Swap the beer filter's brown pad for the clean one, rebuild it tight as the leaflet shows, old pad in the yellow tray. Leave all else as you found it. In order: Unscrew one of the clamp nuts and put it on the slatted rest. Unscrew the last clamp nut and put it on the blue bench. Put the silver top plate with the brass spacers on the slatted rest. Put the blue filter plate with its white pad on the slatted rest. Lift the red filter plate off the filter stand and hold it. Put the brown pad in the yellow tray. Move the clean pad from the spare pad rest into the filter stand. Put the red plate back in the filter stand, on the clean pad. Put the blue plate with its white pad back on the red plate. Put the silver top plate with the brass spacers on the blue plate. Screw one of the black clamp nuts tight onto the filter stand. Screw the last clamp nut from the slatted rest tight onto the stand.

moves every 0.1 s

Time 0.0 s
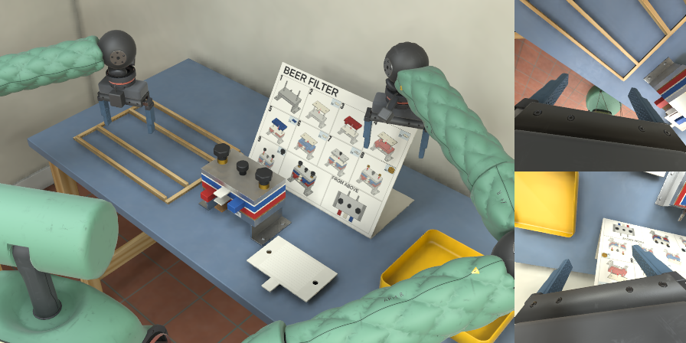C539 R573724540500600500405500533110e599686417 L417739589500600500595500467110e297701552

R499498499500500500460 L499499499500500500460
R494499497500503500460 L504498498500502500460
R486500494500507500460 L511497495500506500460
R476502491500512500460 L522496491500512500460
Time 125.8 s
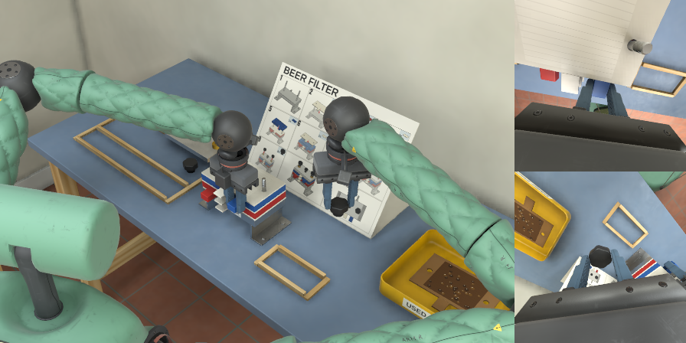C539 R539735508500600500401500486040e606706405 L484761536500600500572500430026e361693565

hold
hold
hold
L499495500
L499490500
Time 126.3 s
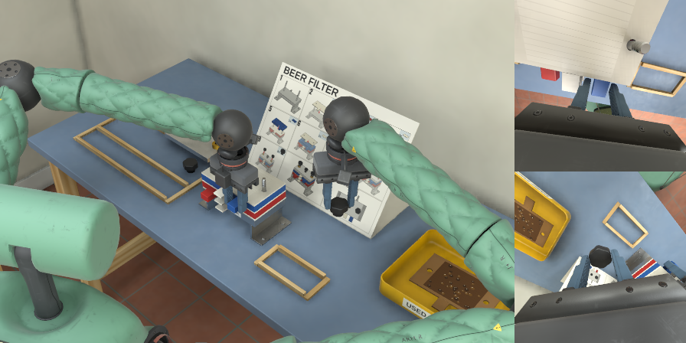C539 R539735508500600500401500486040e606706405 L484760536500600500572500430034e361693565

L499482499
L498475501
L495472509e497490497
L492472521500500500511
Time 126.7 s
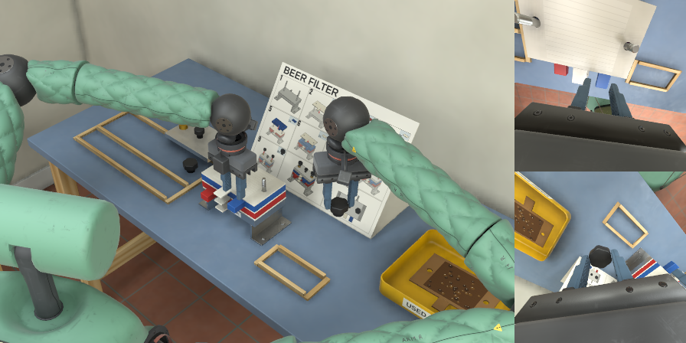C539 R540735508500600500401500486040e606706405 L483749539500600500572500430034e359689564

L489479535
L485489546
L483495552e484509502
L483496552
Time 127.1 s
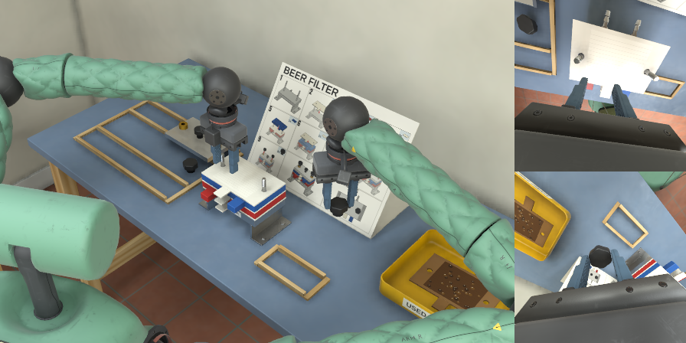C539 R539735508500600500401500486040e606706405 L478746556500600500572500430045e351690564

L483494551
L483495551
L484499552e495511503
L484505551e497510503
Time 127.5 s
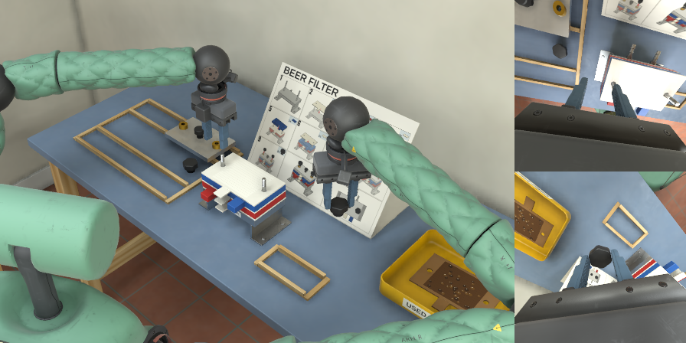C539 R539735508500600500401500486040e606706405 L471745581500600500572500430045e345693564

L484512549e499514504
L483516549e500518505
L484518548e502518505
L485517547e506516505
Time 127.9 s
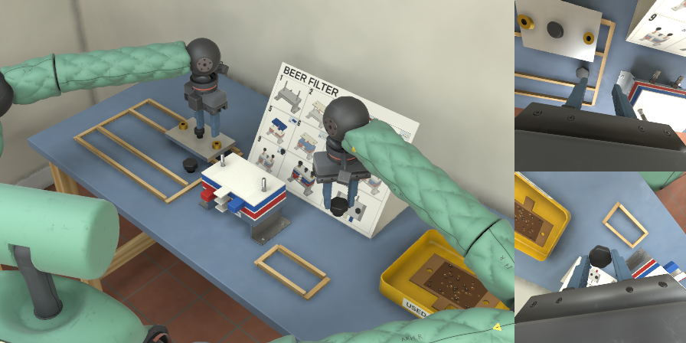C539 R539735508500600500401500486040e606706405 L464752602500600499572500430045e343698565

L485518547e507517505
L485518548e509517505
L485517547
L486516542501499500500
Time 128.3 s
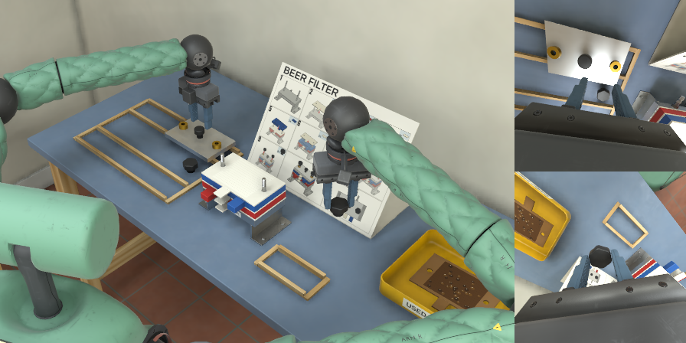C539 R539735508500600500401500486040e606706404 L458760623500600499572500430045e344704567

L489512533
L493507521
R499498499 L496501509
L498499502
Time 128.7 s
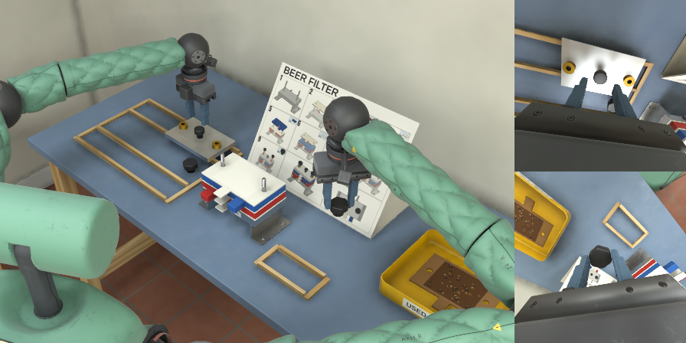C539 R540735508500600500401500486040e606706404 L456763631500600500572500431045e345707568

hold
hold
L499510500
L499520500e509512503
L498524500e508513503
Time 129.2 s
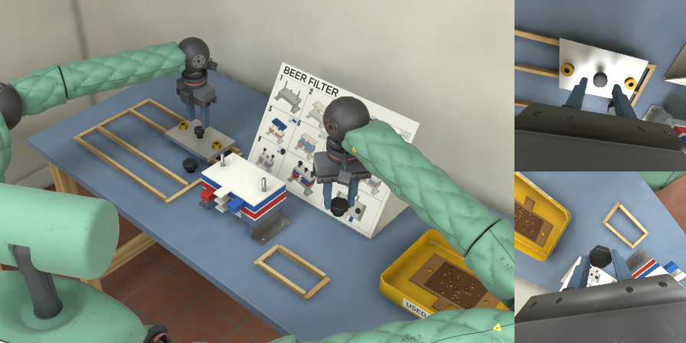C539 R540735508500600500401500486040e606706404 L456768631500600500572500431045e345709568

L499519500e509511503
L499513499e509510503
L499507499e507510502
L498502499
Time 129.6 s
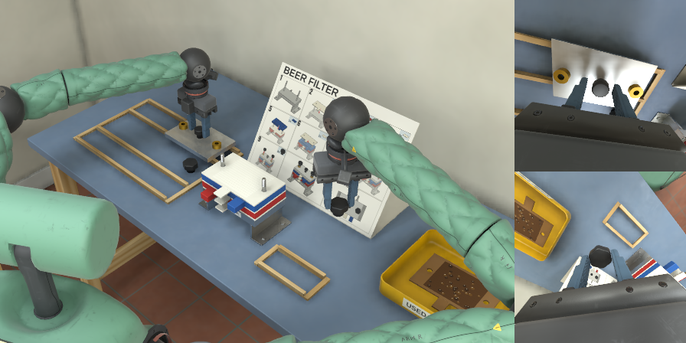C539 R540735508500600500401500486040e606706404 L456774631500600500572500431045e345712568

hold
L499499499
hold
L499499499500500500473
L499498499
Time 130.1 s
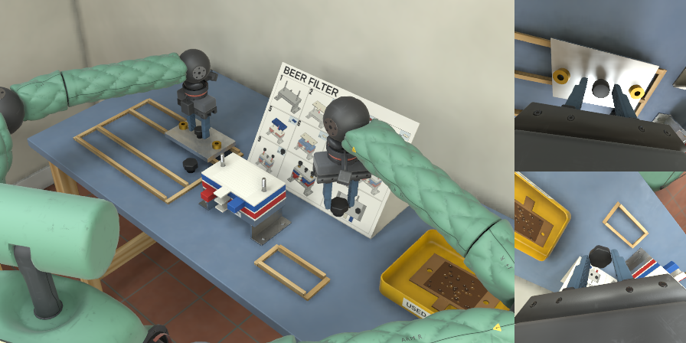C539 R540735508500600500401500486040e606706404 L456775631500600500572500431045e345712568

hold
hold
hold
L499494499
L500488498
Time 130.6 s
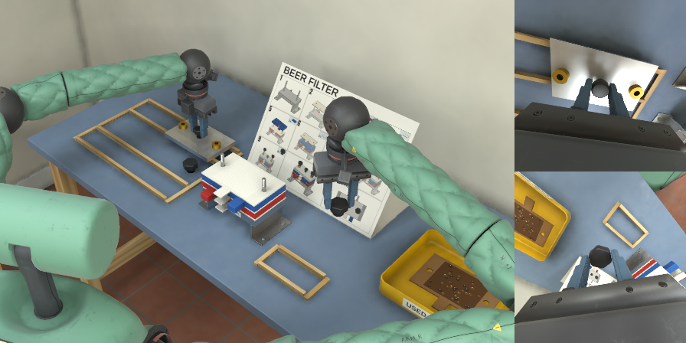C539 R540735508500600500401500486040e606706404 L456775631500600500572500431029e345712568

L502474493
L505462484e508486499
L510455473e508482498
L514457466e508482497
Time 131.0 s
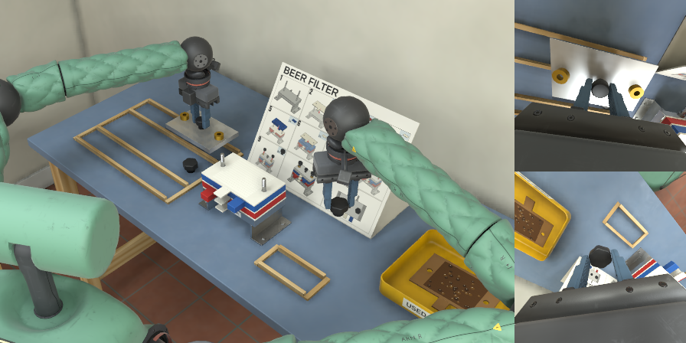C539 R540735508500600500401500486040e606706404 L458763625500600500572500431029e345706567

L517458462e510483497
L517460461e511484497
L516459461e513483497
L516461461e514483497
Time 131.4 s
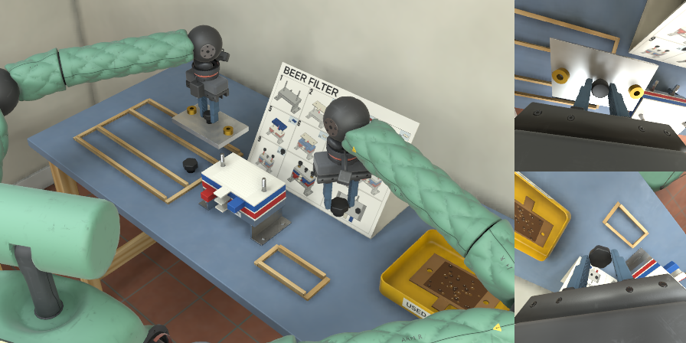C539 R540735508500600500401500486040e606706404 L466745607500600500572501431029e346697565

L517465459e515484497
L519471455e516486497
L520480452e517490498
L521488450e519493499
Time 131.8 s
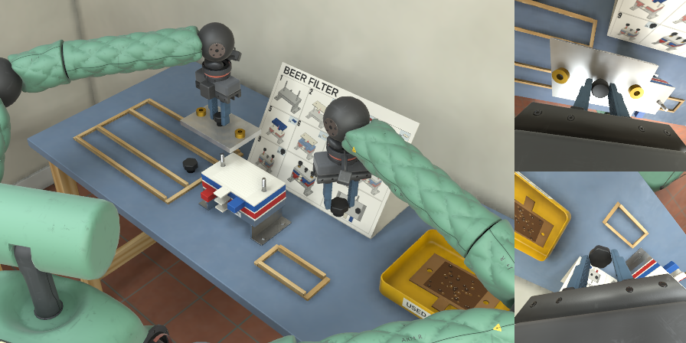C539 R540735508500600500401500486040e606706404 L475736588500600500572501431029e350690564

L522491449e521494499
L522491449e523494499
L521490450e524493498
L520492451e524494498
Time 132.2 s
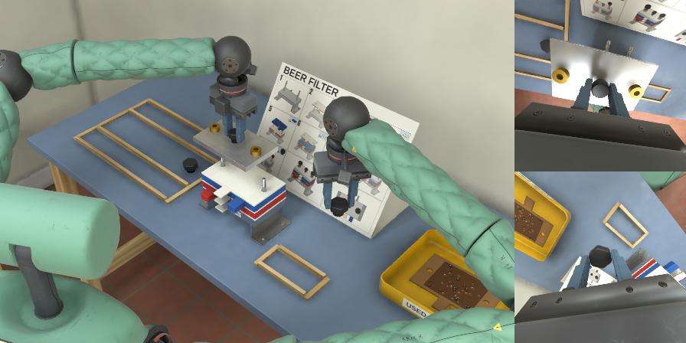C539 R540735508500600500401500486040e606706405 L484733566500600500572501431029e357685562

L514502464e520500500
L509510476e515506502
L503509490e509508503
L499503497e507506502
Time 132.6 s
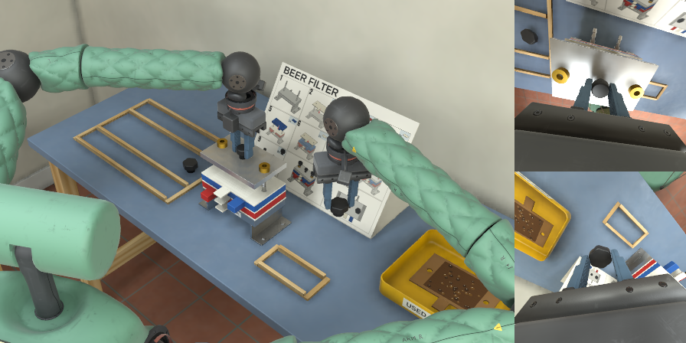C539 R540735508500600500401500486040e606706405 L488737558500600500572500431029e362686562

L498498499e505504501
Le505504501
hold
hold
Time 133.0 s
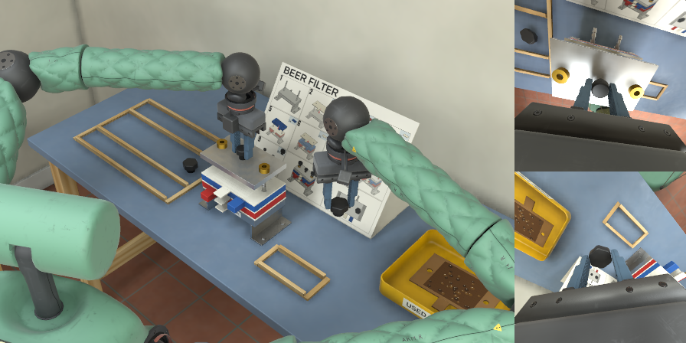C539 R540735508500600500401500486040e606706405 L488738558500600500572500431029e362686562

L498500500
L498504500499500500500
L498507499
L498508499
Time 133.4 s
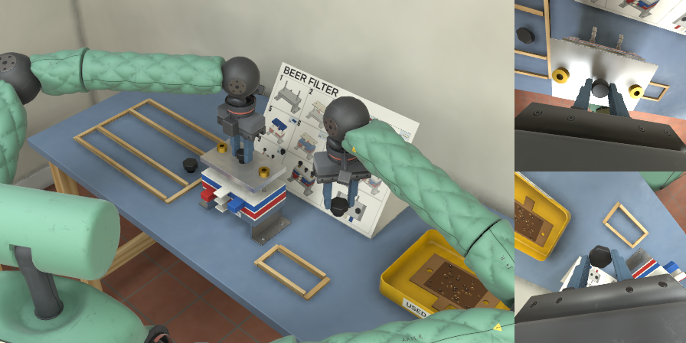C539 R540735508500600500401500486040e606706405 L488741558500600499572500431029e361687563

L499507499e505506502
L499506499e505505502
hold
L498498499
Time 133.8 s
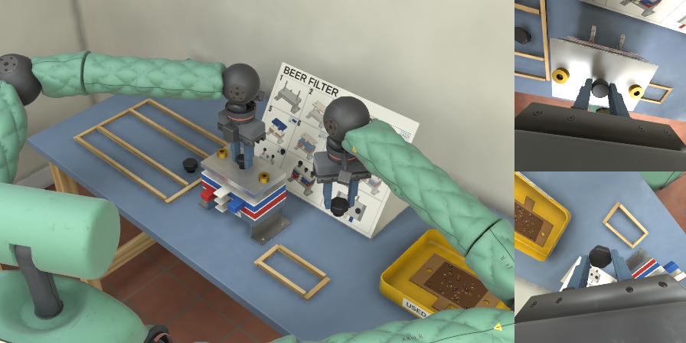C539 R540735508500600500401500486040e606706405 L488745558500600499572500431029e361689564

hold
hold
L499501499
L499505499
L499507500
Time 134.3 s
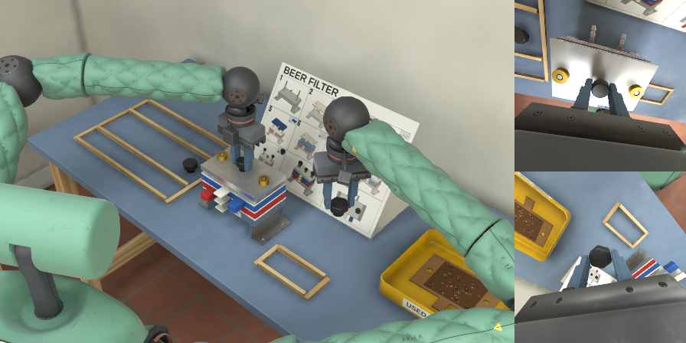C539 R540735508500600500401500486040e606706405 L488747558500600499572500431029e361690564

L499505500
hold
hold
hold
hold
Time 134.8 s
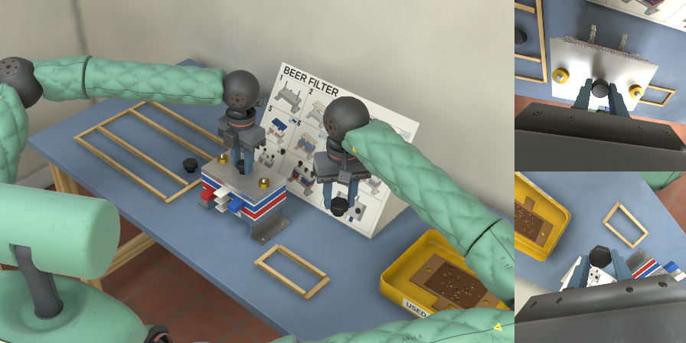C539 R540735508500600500401500486040e606706405 L488749558500600499572500431029e362691564

L499499499500500500510
L499499499500500500509
hold
hold
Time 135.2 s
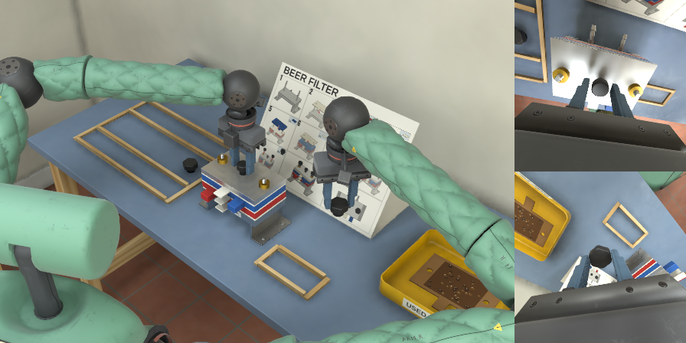C539 R540735508500600500401500486040e606706405 L488749558500600499572500431038e362691564

R498498500 L498497500
R493498505 L498487500
R486499512500499500500 L498475501e503491497
R475499522500498500500 L492471507500499500500
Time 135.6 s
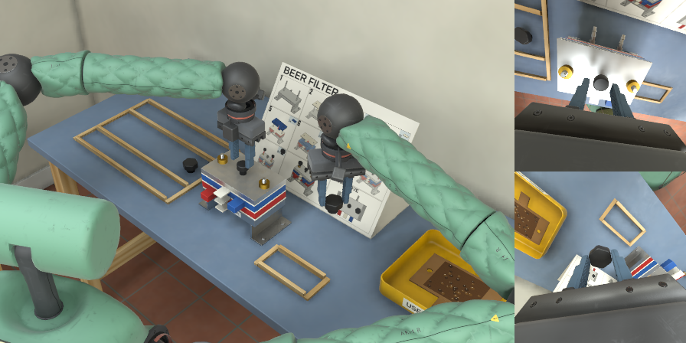C539 R536735512500600500401500485040e605704408 L488742558500600499572500431038e361689564

R466499529500497500500 L484476516500498500514
R460499535500497499500e486485554 L474492528500498500500
R459499537500497500500e484485553 L468506536500498500500
R459499537501497500500e482488553 L464513541501497500500
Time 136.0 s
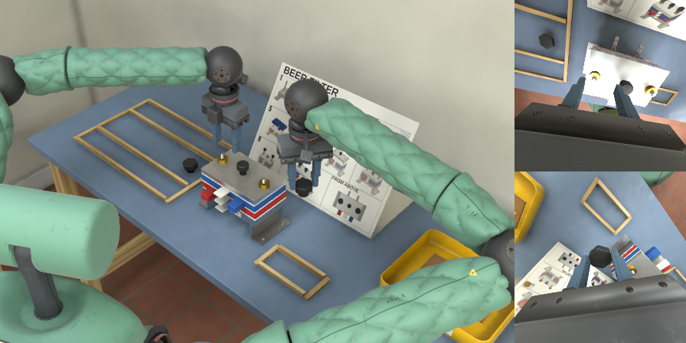C539 R520735527500600499402500481040e600698429 L477741571500600499575500433052e352689563

R459499536501497500500e480490553 L465515540501497500500
R460499534501497500500e478491551 L468522535500497500500
R463500533501497500500e477493548 L470529533500497500500
R471507525e482499538 L471535531501498500500
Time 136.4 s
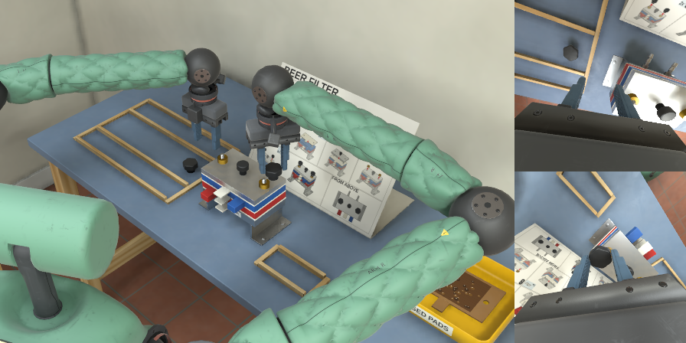C539 R504736542500600500403500477040e591693449 L464752587500600499577500437052e340696564

R480513517500498500500 L472537531501498500500
R490511508 L474536529500498500500e486523503
R497505502 L475535528500497500500e489523503
L482525520e492518502
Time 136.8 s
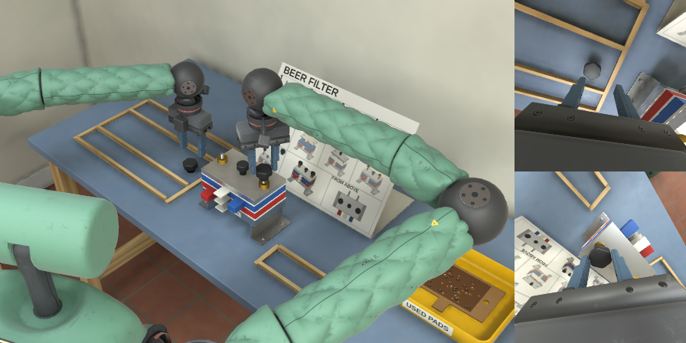C539 R500741545500600500403500476040e588694456 L453768599499600499580500439052e332704565

L487516513501499500500e497513502
R499499498 L494506506
hold
L499499500
hold
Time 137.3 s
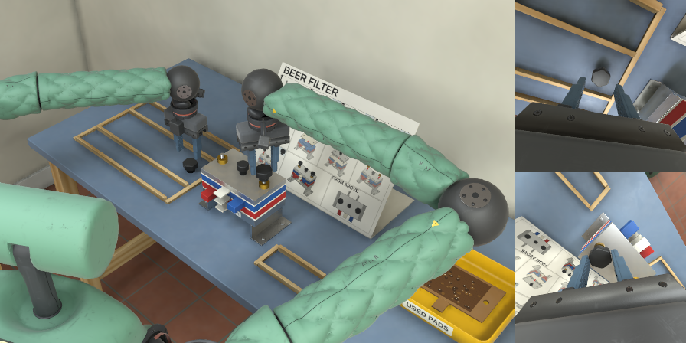C539 R500741545500600500403500475040e589694456 L451771602500600500580500440052e330706565

hold
hold
hold
R500498499
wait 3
R499501499
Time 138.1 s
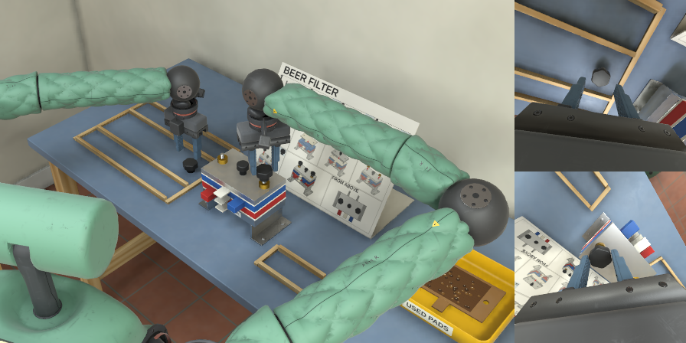C539 R501741545500600500403500476040e589694455 L451771602500600500580500440052e330706565

R499503499
hold
hold
hold
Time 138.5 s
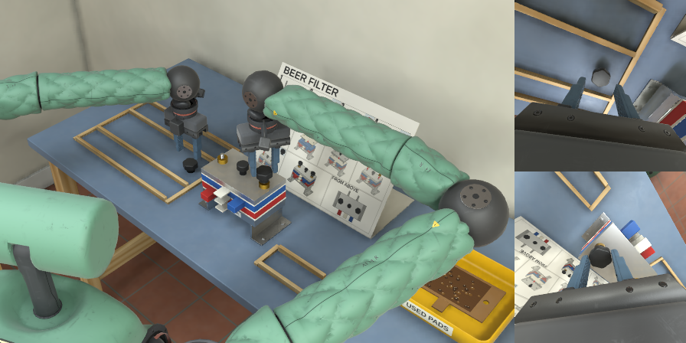C539 R501742545500600500403500476040e589694456 L451771602500600500580500440052e330706565

R499499498500523500500
R499499498500545500500e497493501
R500499499500555500500
R500499499500556500500e496489501
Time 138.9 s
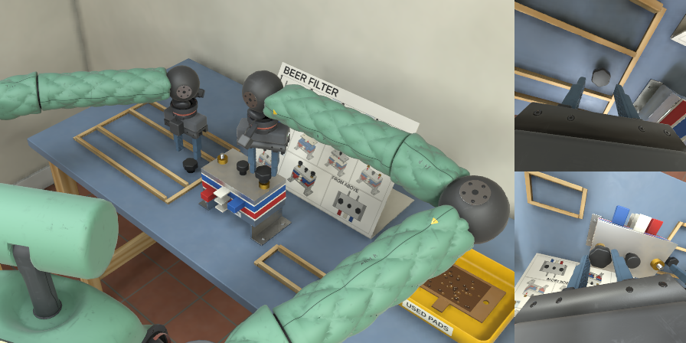C539 R500742545500600500407500536040e588691455 L451771602500600500580500440052e330706565

R500499499500557500500
R500499499500555500500e495489501 L500499499
R500499499500555500500
R501499498500556500500e495489501
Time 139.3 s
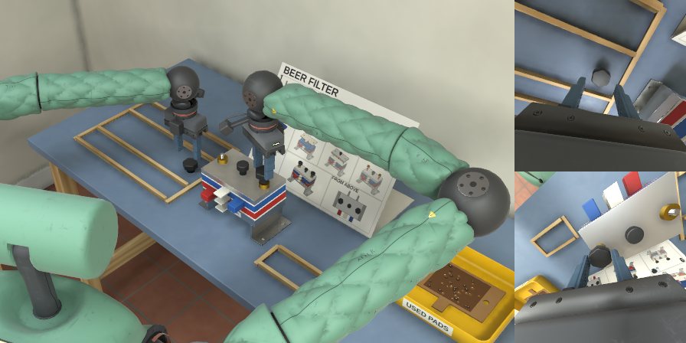C539 R500742545500600500452500588040e587686453 L451771602500600500580500440052e330707565

R501499498500557500500
R501499498500557499500e494487501
R501498498500555499500
R501499498500556499500e493487501
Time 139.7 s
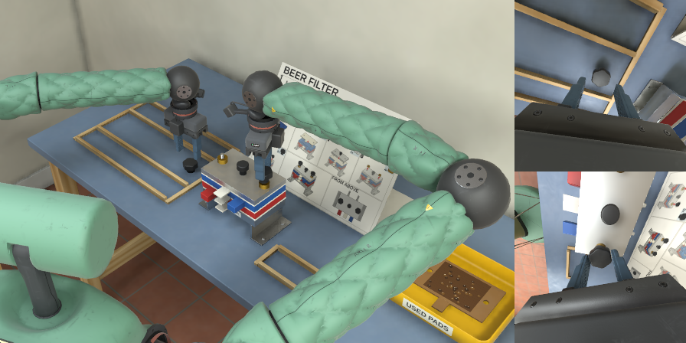C539 R500742546500600500541500591040e585680452 L451771602500600500580500440052e330706565

R501498498500556500500
R501499497500556500500e492485501
R501499497499555499500
R501499497499557499500e491484502
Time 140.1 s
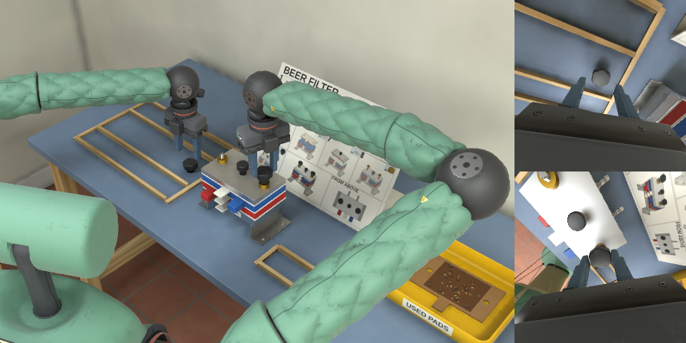C539 R500742546500600501590500543040e583673450 L451771602500600500580500440052e330706565

R501499497499557500500
R501499497499556500500e489484502
R501498497499555500500
R500498497499556500500e488482502
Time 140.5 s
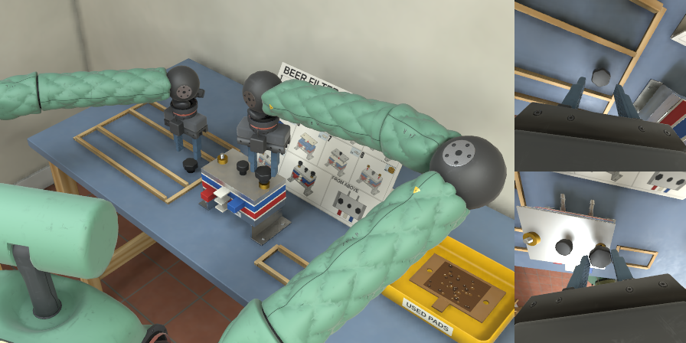C539 R501742546500600501589500455040e579666448 L451771602500600500580500440052e330706565

R500498497499556500500
R500498497499556500500e486481503
R500498498500556500500
R500498498500556500500e483480503
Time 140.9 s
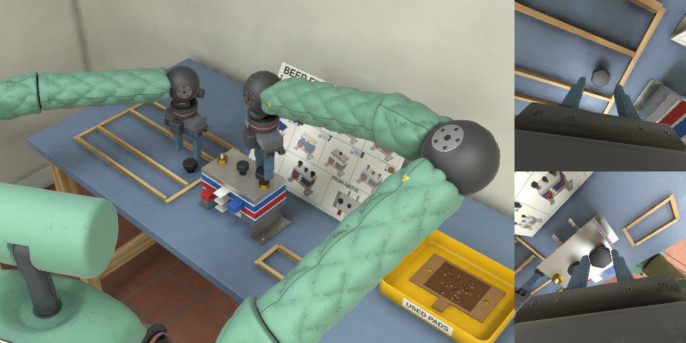C539 R501742546500600500528500404040e574657446 L451771602500600500580500440052e330706565

R500498498500556500500
R500498498500553500500
R500498498500533500500e486487505
R500498499500512500500
